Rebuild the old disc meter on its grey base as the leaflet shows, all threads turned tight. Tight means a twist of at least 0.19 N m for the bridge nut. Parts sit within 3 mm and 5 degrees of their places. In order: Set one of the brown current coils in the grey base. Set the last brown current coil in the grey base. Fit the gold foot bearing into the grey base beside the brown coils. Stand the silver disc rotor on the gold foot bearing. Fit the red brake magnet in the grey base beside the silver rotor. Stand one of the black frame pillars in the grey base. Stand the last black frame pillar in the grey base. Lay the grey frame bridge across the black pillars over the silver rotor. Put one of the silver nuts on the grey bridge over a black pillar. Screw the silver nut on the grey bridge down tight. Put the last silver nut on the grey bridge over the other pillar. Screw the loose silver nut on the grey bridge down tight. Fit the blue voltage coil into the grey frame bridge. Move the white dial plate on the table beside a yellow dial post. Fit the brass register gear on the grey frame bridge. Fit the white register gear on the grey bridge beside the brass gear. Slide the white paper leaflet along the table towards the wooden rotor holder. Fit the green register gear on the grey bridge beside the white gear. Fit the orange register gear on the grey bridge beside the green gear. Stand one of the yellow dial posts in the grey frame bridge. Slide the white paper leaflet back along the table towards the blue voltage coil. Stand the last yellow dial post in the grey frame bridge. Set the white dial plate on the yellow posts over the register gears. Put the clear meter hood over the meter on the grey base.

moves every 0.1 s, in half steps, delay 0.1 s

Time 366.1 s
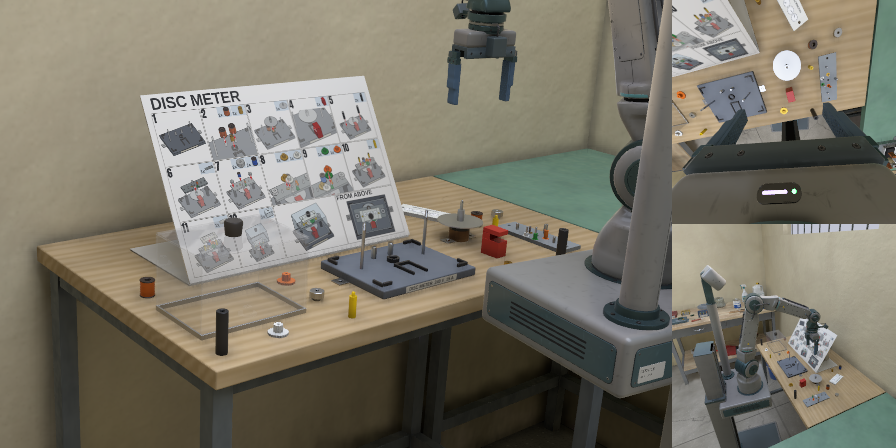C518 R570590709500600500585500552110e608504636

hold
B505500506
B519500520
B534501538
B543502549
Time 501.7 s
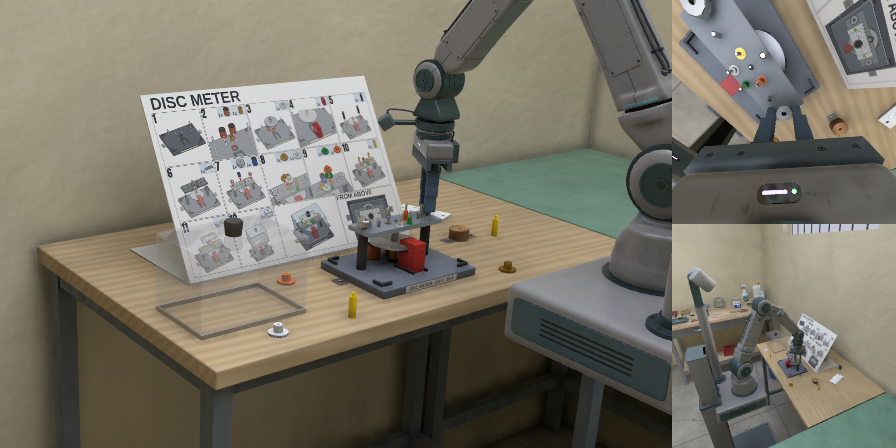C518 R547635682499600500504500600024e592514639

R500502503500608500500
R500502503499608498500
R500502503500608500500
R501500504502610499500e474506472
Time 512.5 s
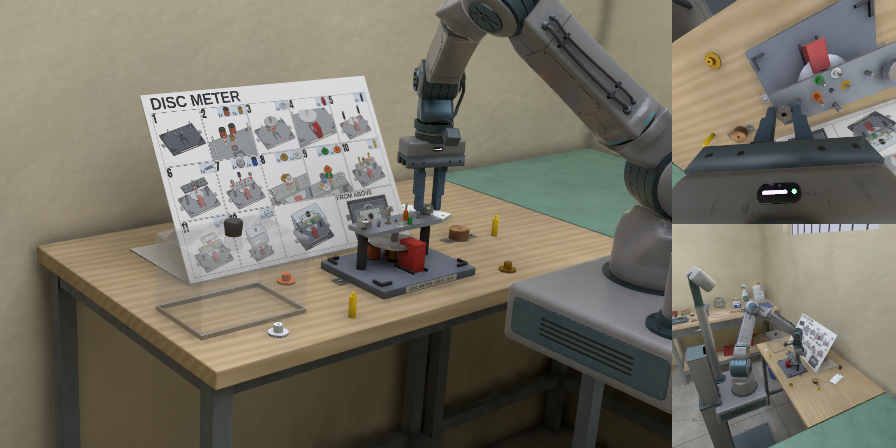C518 R547636682500600500407500464024e561533607

hold
R501498502
hold
R500500500500490500500
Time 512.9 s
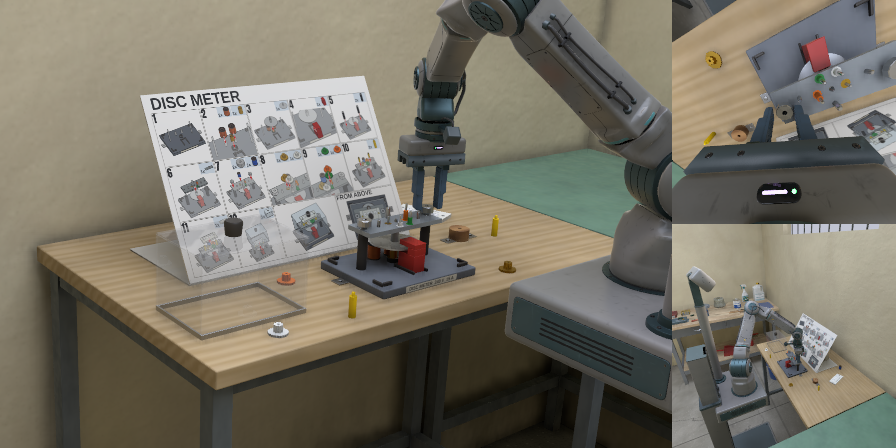C518 R547635682500600500407501463030e561533607

R500498500500476500500
R500496500500448500500
R500496500500418500500
R503496500500398500500
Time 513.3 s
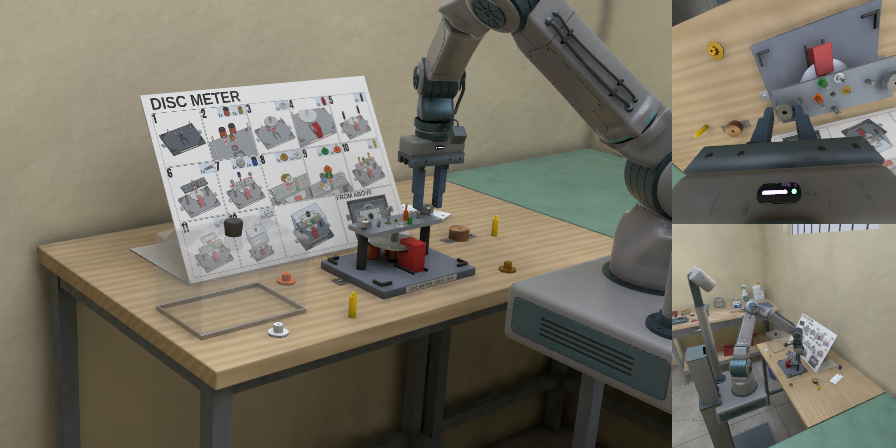C518 R547635682500600501419501441030e564529610

R503498500499392498500
R500498500499390498500e530474530
R497500500500390500500
R500500500500390500500
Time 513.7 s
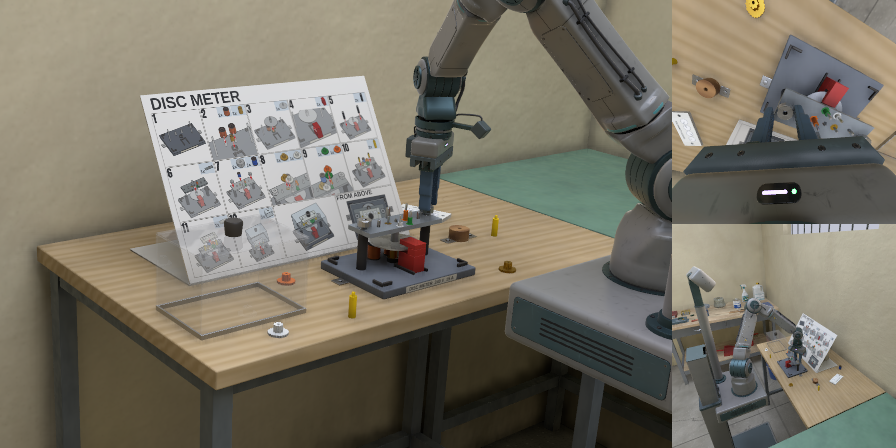C518 R547634682500600500483500401030e571523616

R502500499500390500500
R500500500499390498500
R500500500499390498500
R500498500500392500500
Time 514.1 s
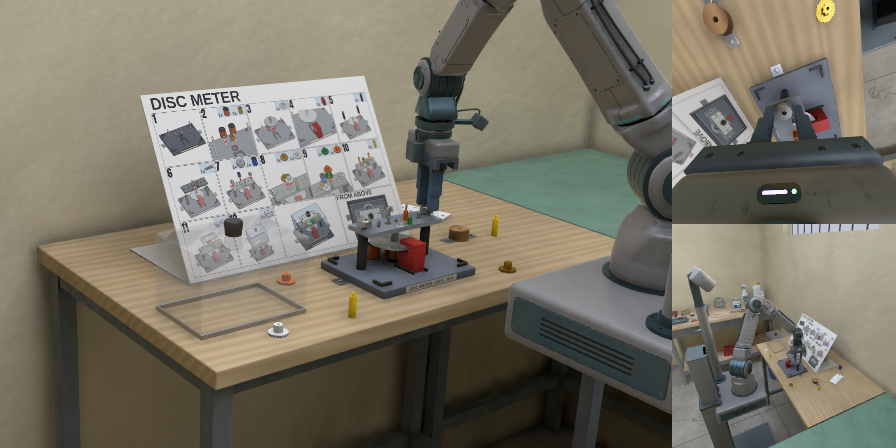C518 R547634682500600500558500418030e577518623

R500500500500392500500
R500500500500390500500e522492523
R500500500499390498500
R502500499499390498500
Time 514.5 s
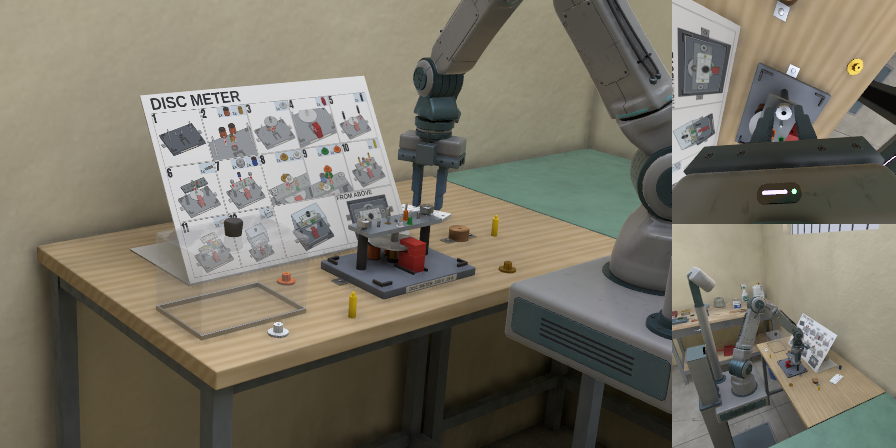C518 R547634682500600500598500483030e583516628

R500500500500390500500
R500500500498390501500
R500500500499392498500
R500500500500392500500
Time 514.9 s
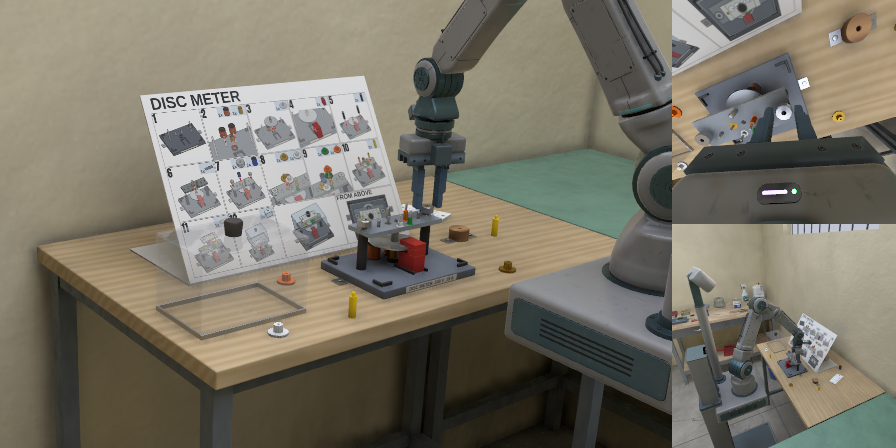C518 R547634682500600500582500557030e587515634

R500500500500390500500
R502500499500390500500
R500500500500390500500e514498517
R500500500500390500500
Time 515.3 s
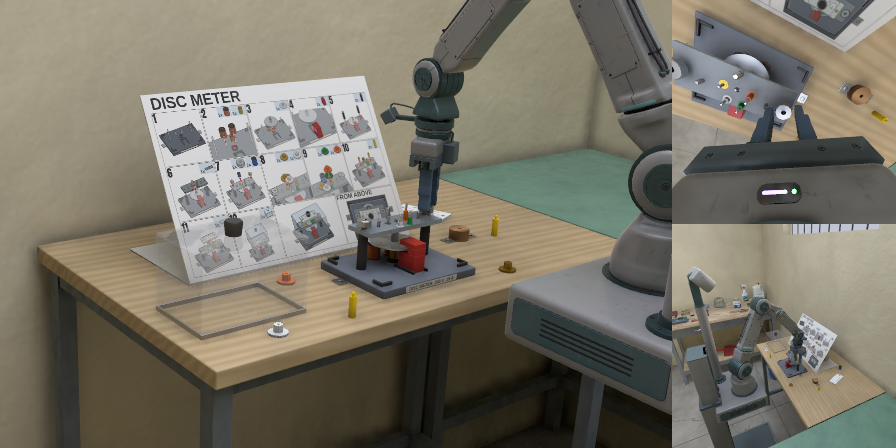C518 R547634682500600500518500598030e591514638

R500500500500390500500
R500500500500390500500
R500500500500390500500
R500498500500390500500
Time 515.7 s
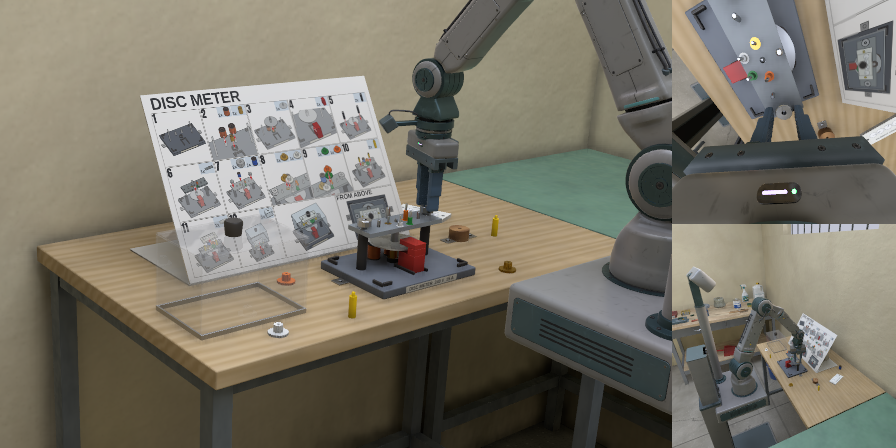C518 R547634682500600500443500582030e595514642

R500500500500392500500
R500500500500402500500
R500502500500418500500
R502502499500446500500e502500506
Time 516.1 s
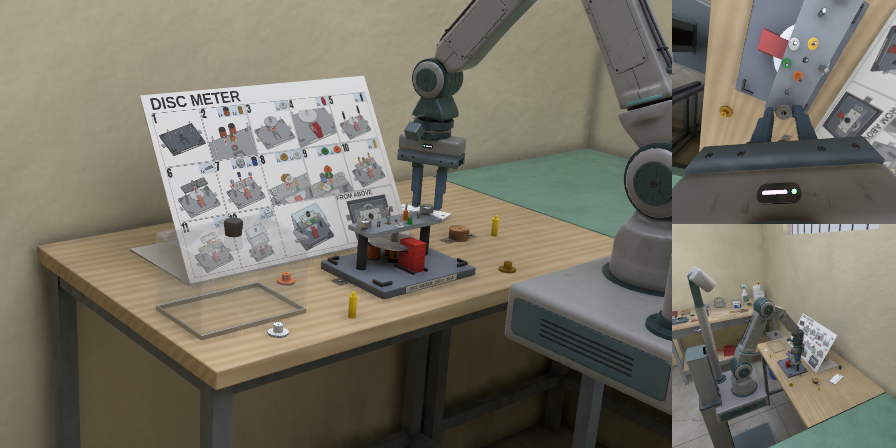C518 R547634682500600500403500524030e598514646

R502502499500476500500
hold
R500500500500500500487
hold
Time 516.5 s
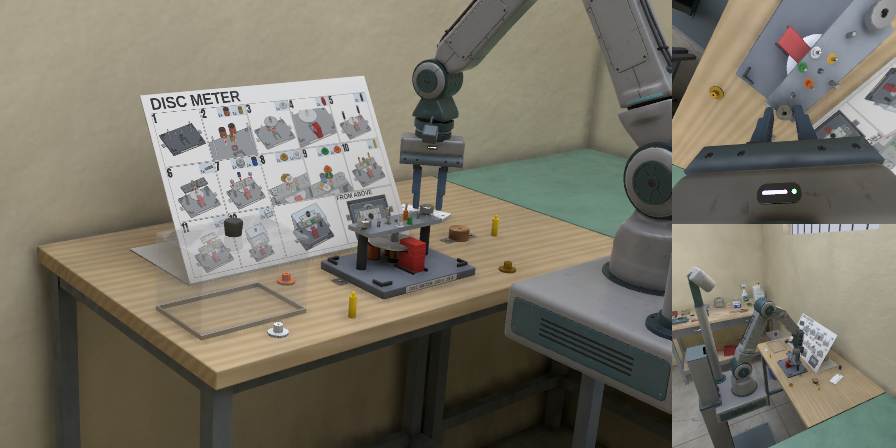C518 R547635682500600500400500507030e598514646

hold
hold
hold
R500500500500510500492
R500500500500524500500
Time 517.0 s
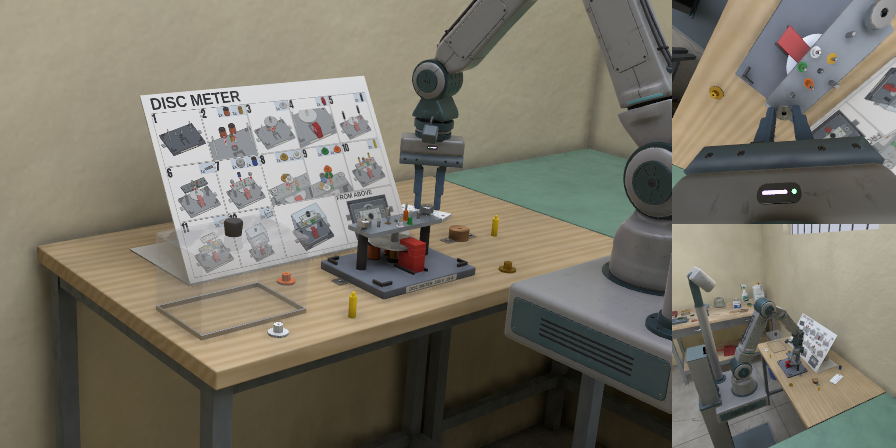C518 R547635682500600500400500507024e598514646

R500500500500552500500
R500500500500584500500
R500500500500606500500
R501500502500612500500
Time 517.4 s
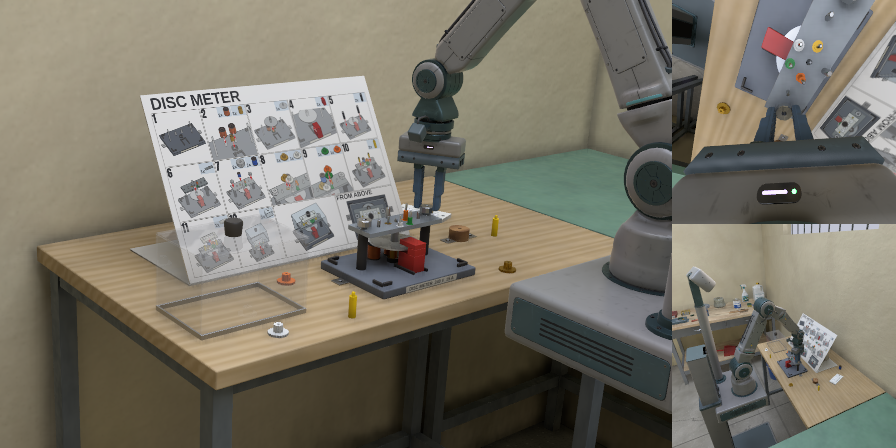C518 R547635682500600500413500550023e596514644

R501500502500612500500
R501500502500612500500
R501500502500612500500
R501500502500612500500
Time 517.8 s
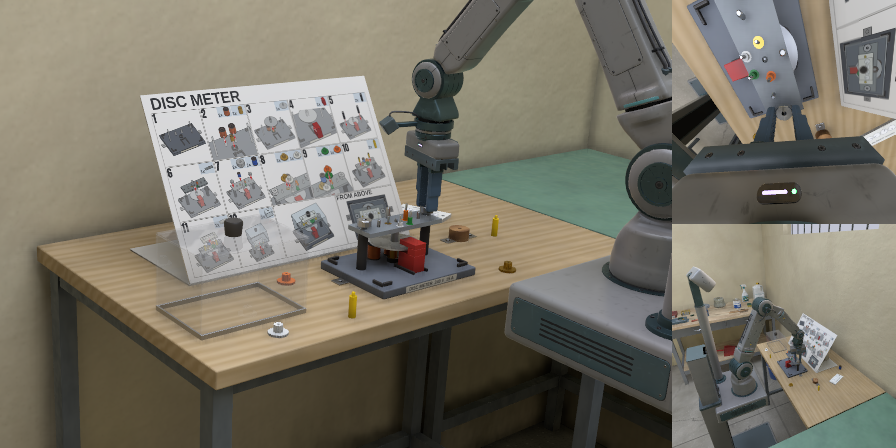C518 R547635682500600500475500597023e592514640

R503500500500612500500
R503500500500612500500e477504472
R503500500500614500500
R503500500500614500500
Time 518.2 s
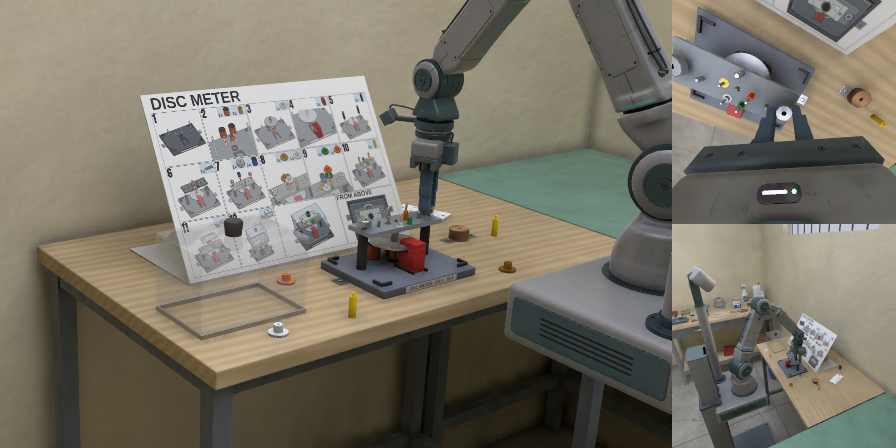C518 R547635682500600500552500586023e588514635

R503500500500612500500
R501500502500612500500
R500498500500612500500
R500498500500612500500
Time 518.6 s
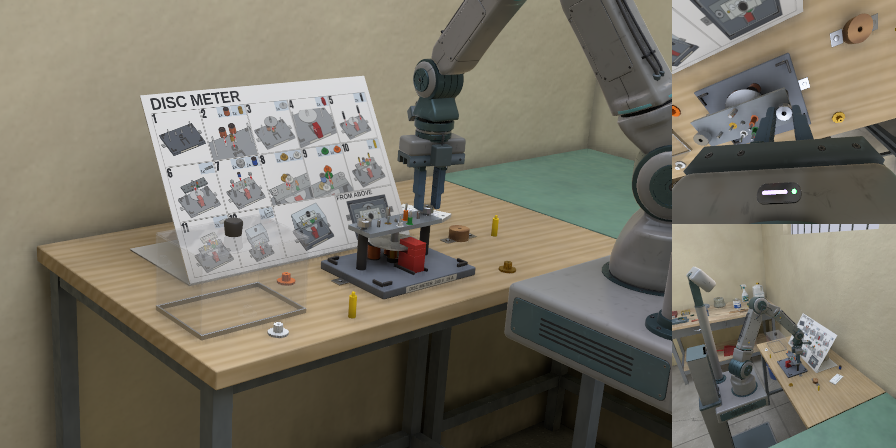C518 R547635682500600500598500522023e584516630

R501498502500612500500
R501498502500612500500
R501498502500612500500e470514468
R501498502500612500500
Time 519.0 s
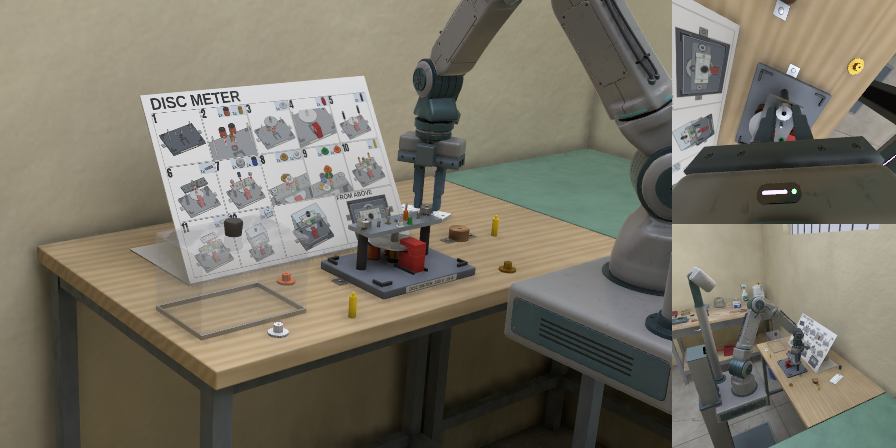C518 R547635682500600500584500446023e578518625

R501498502500614500500
R501498502503614500500
R501498502502612499500
R501498502502612499500
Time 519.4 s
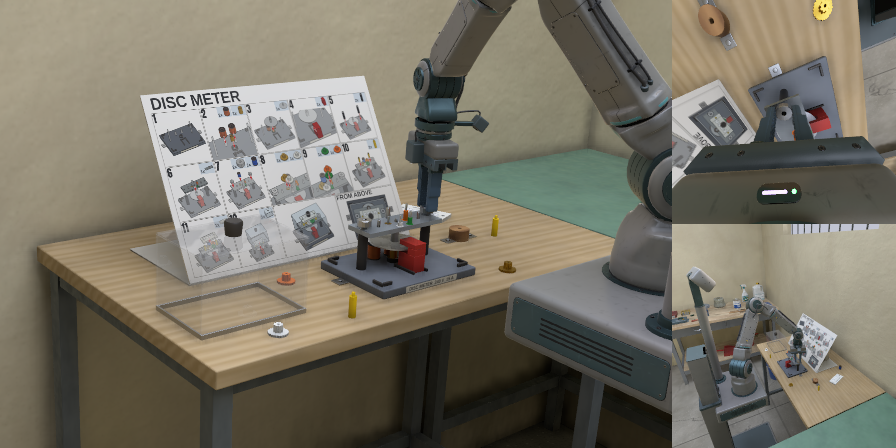C518 R547635682500600500519500402023e572522618

R500498503501612502500e464530463
R500498503501612502500
R500498503503612500500
R500498503502612499500
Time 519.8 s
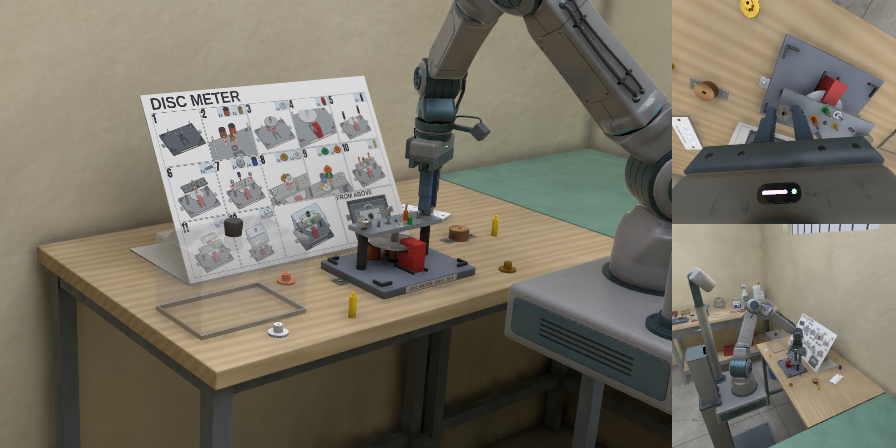C518 R547635682500600499443499418023e565528611

R500498503502602499500
R500498503503584500500
R501498504503554500500
R501498504500526500500
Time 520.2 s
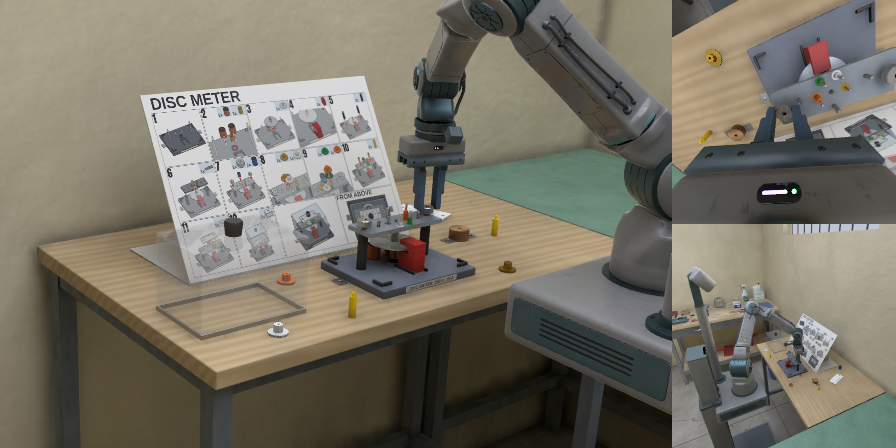C518 R547635682500600500404500470023e560534606

R501496504500506500500
hold
R500500500500500500500
hold
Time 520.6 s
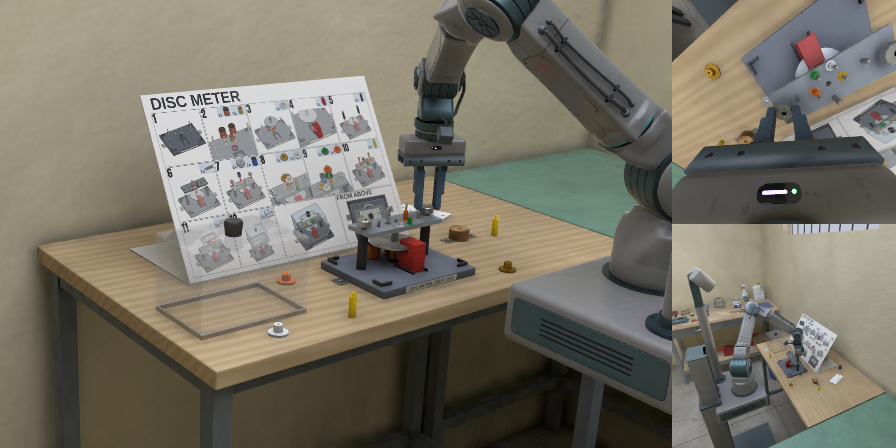C518 R547635682500600499403500476023e559534607

hold
hold
hold
R501500502500500500510
R501500502500500500507
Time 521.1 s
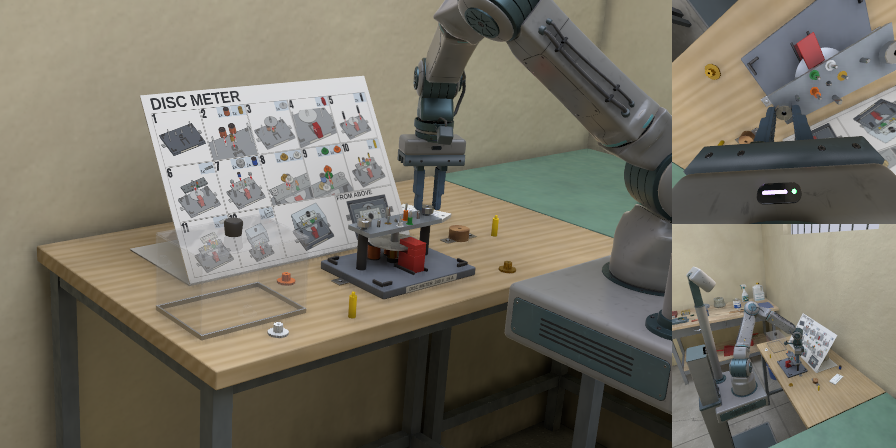C518 R547635682500600499403500477032e559534607

hold
hold
R500498500500492500500
R500496500503478500500
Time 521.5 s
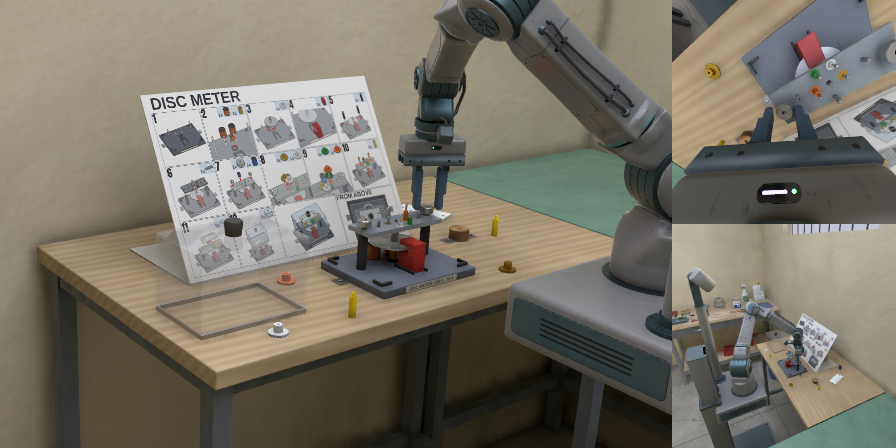C518 R547635682500600499403500475030e560534607

R501496502503454500500
R500498500503422500500
R500498500500398500500
R500498500500388500500
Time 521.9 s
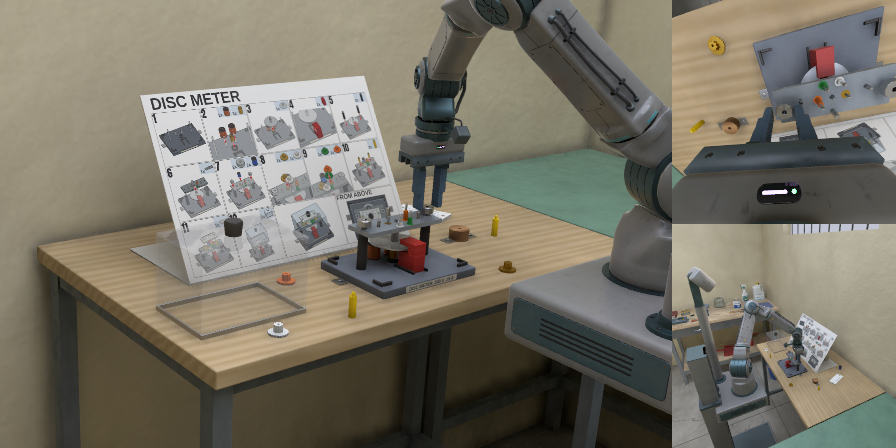C518 R547635682499600501427500432030e565528610

R500500500500388500500
R500500500500388500500
R500500500499388498500e528478531
R501500502499388498500
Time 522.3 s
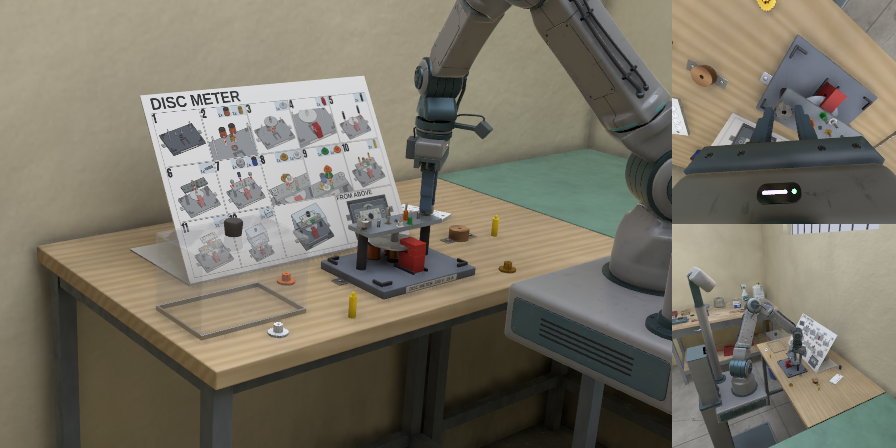C518 R547634682499600500498500400030e572522617

R500500500500388500500
R502500499500388500500
R502500499500388500500
R500500500500388500500
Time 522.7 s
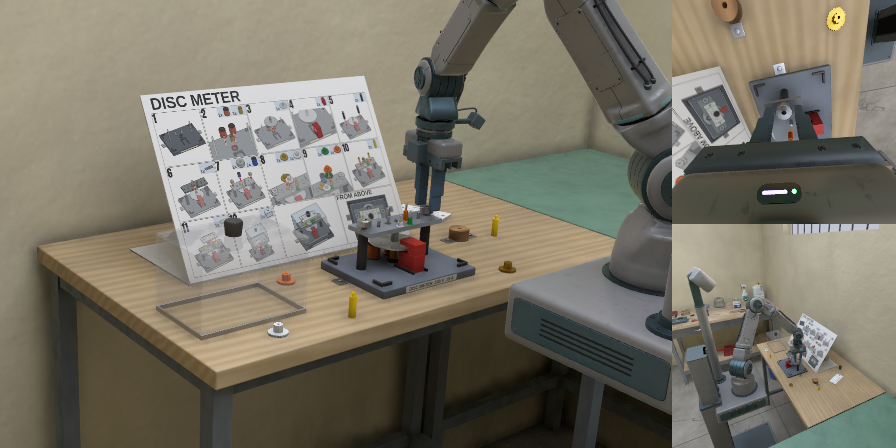C518 R547635682499600500570500429030e578518624

R500498500500388500500
R502500499500390500500
R500500500500390500500e516492523
R500500500499388498500
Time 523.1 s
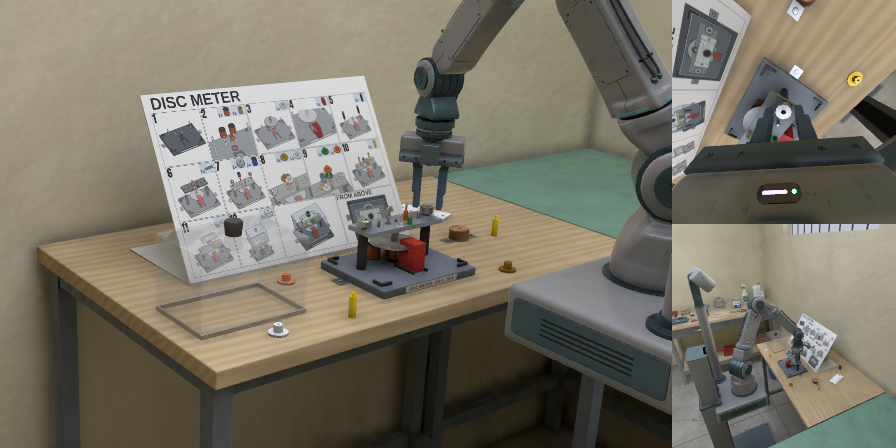C518 R547634682499600499600501500030e583516629

R500500500499388498500
R502500499500388500500
R500500500500388500500
R500500500500388500500
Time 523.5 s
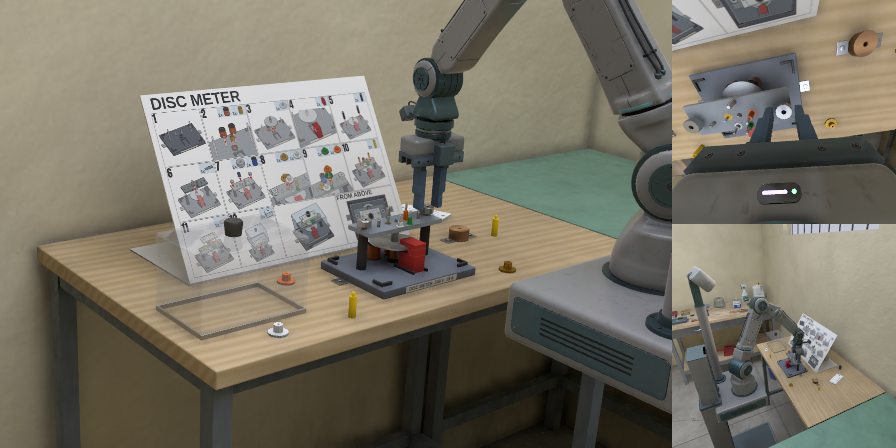C518 R547634682501600499570500572030e587514634

R500500500500388500500
R503500500500388500500
R502500499500388500500e514498517
R500500500500388500500
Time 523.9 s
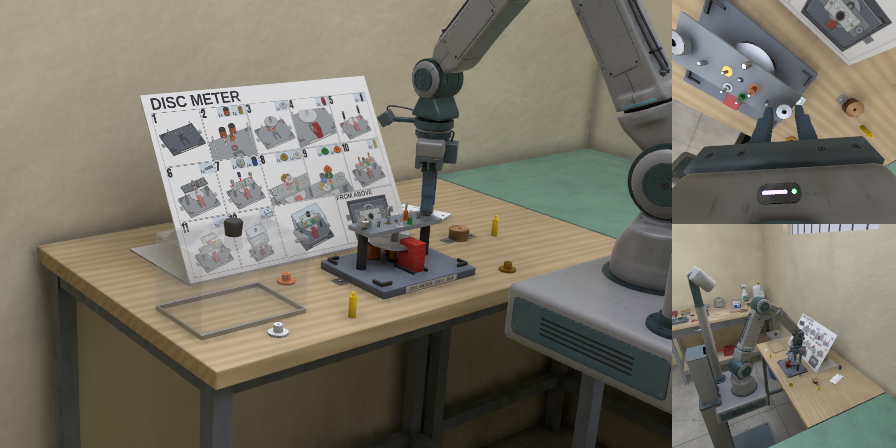C518 R547634682501600500497500600030e591514639

R500500500500388500500
R500500500500388500500
R500500500500388500500
R498500501500388500500
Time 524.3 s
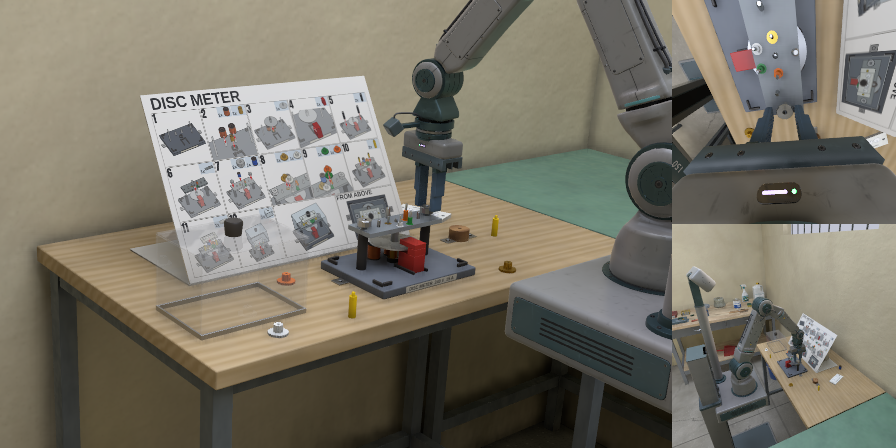C518 R547634682501600501427500568030e595513643

R500500500500396500500
R500502500500414500500
R500502500500440500500
R500502500500470500500e500502500
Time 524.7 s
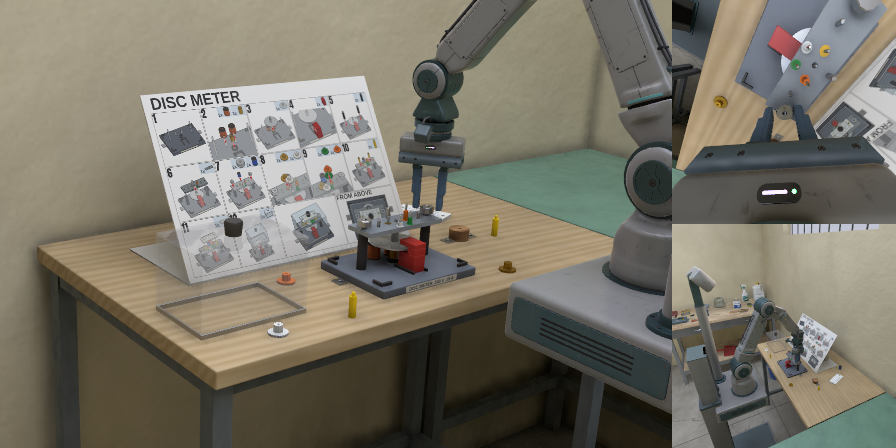C518 R547635682500600501401500513030e598513646

hold
hold
R500498500500500500486
hold
